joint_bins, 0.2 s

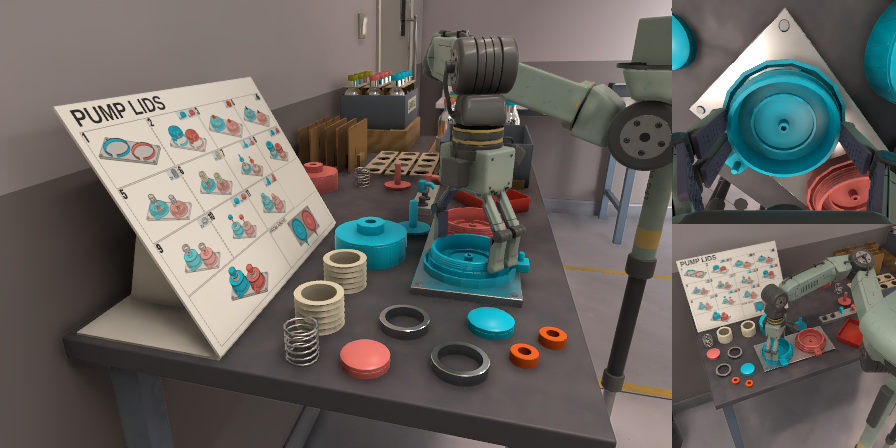R joints 39 107 -78 127 111 -89 56, 549 173 40, -1 0 -100, 55 -84 0, 103. Torso joints 571. Base. Camera 712 797 315, 4 -94 -35, -100 -3 -2

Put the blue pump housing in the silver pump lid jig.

128 127 126 129 126 129 128 211 128 128 128 128
